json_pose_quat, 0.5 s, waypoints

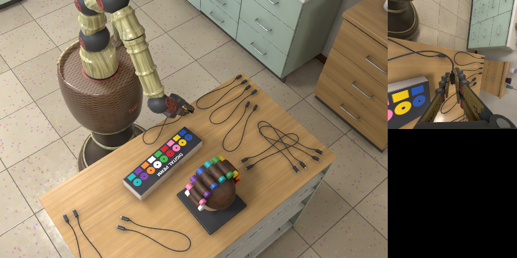R 484 55 975, 5 62 -78, 8 78 62, 12. Base. Camera 1103 -831 2437, -30 46 -83, 82 58 2
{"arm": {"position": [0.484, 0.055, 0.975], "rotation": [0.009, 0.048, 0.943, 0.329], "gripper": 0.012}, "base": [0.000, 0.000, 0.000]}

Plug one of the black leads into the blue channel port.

{"arm": {"position": [0.495, 0.024, 1.007], "rotation": [-0.050, 0.463, 0.696, 0.546], "gripper": 0.000}}
